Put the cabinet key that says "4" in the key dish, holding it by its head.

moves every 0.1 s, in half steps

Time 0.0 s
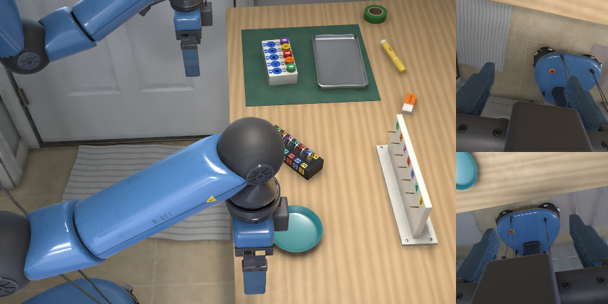C549 R502670348500600500502500400094e427635331 L475678471500600500502500400094e405642439

hold
R500504500 L500504500
R500516500e500518500 L500516500e500518500
R500532500e500536500 L500532500e500536500
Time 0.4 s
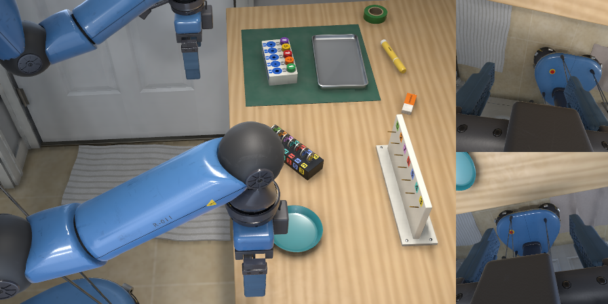C549 R502672348500600500502500400094e427636331 L475680471500600500502500400094e405644439

R500544500e500544500 L500546500e500544500
R500552500e497544499 L500552500e497542499
R500550500e497542499 L500550500e497542499
R500540500e500540500 L500540500e500540500
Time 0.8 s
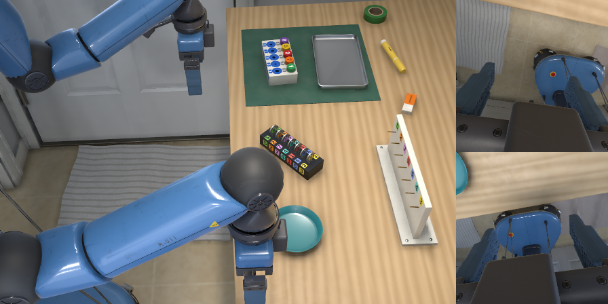C549 R502684348500600500502500400094e426646331 L475692471500600500502500400094e404653439

R500538500e500540500 L499538498e500540500
R500538500e500540500 L497536499e500540500
R500536500e500540500 L498534501e500540500
R500524500e503538501 L500526500e504538502
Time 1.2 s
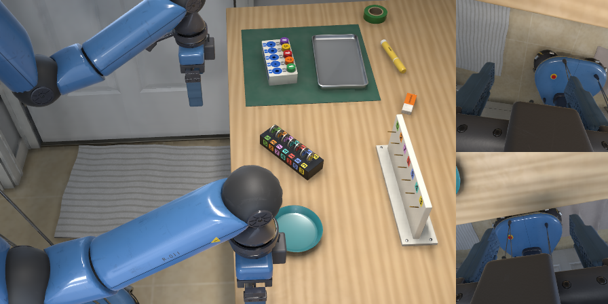C549 R502691348500600500502500400094e427654331 L474699471500600500502500400094e404662439

R500510500 L500512500
hold
hold
R497502499
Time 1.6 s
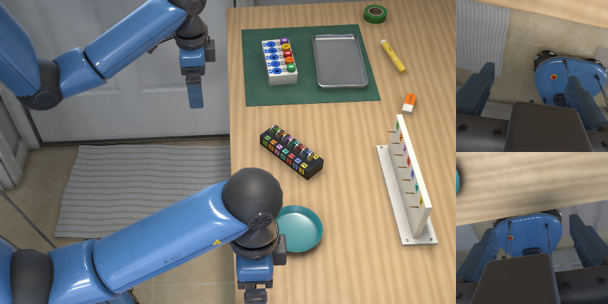C549 R502693348500600500502500400094e427657331 L474700471500600500502500400094e405665439

hold
L503500498500502500486
L522502487500510500500
L544502473500520500471
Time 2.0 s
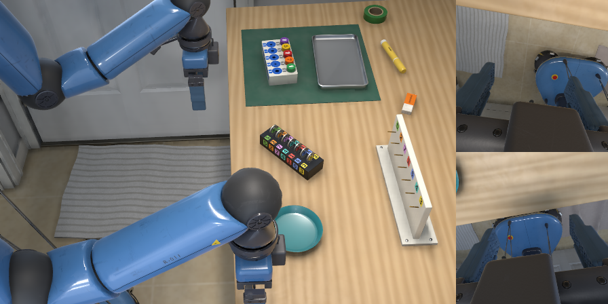C549 R502693348500600500502500400094e427657331 L478701469500600500497500400094e406664439

L561500465500530500500
L569502460500534500460
L572502456500536500473
L574502455500536500473
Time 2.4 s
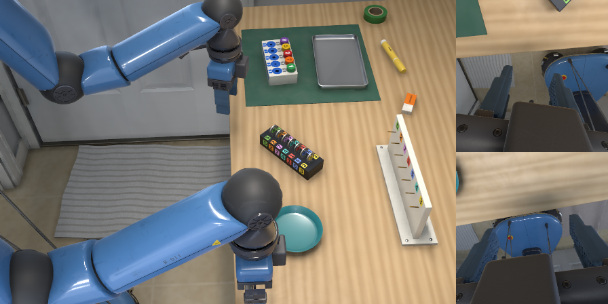C549 R502693348500600500502500400094e427657331 L493701460499600500471500404044e417661439

L572502456499536498500
L572502456499536498500
L573502458499536498500
L573502458499536498500
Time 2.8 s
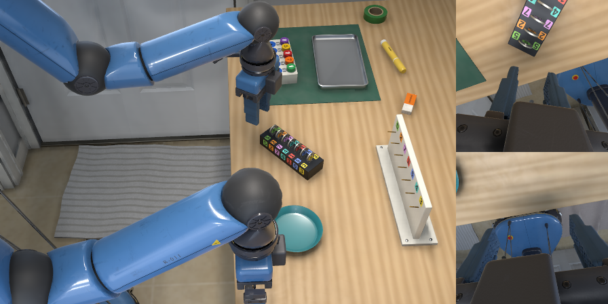C549 R502693348500600500502500400094e427657331 L509702450500600500446500416036e430654437

L572504456500536500500
L570504457500534500500
L558504465501528497500
L543504474501522497500
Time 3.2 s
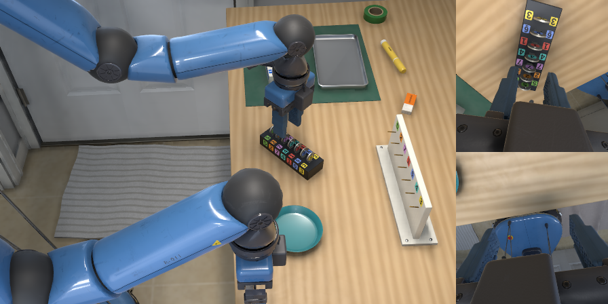C549 R502693348500600500502500400094e427657331 L523704442500600500427500431036e443645435

L522502487499512498500
hold
hold
hold
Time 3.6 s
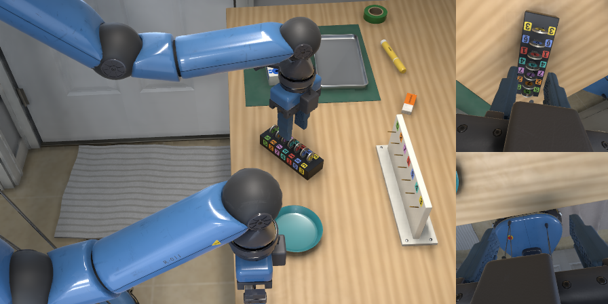C549 R502693348500600500502500400094e427657331 L525704441500600500425500434036e445643434

hold
L500514500
L499530498
L496536498
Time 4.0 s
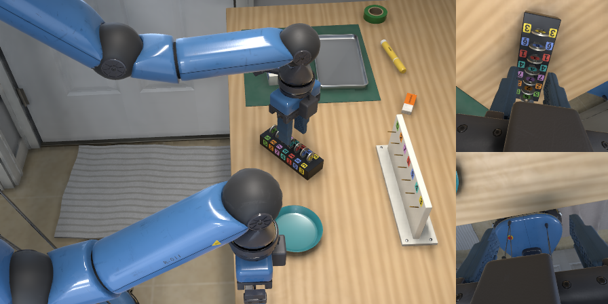C549 R502693348500600500502500400094e427657331 L525708440500600500425500434036e445643434

L497536499
L500530500
L500520500500500500464
L500510500
